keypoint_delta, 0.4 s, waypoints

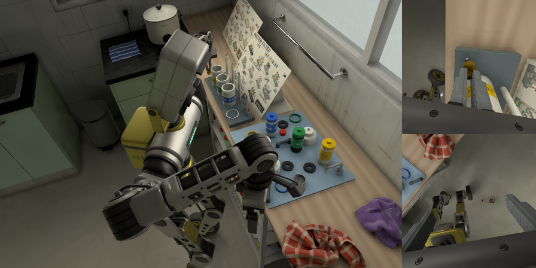R 55 679 368, 0 100 0, -26 0 -96, 110. L -83 1051 1476, 0 100 0, 99 0 17, 8. Base. Camera 1158, -9 74 67, 99 12 0

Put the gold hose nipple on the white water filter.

R500500500 L498506500494500498508500501 B500500500
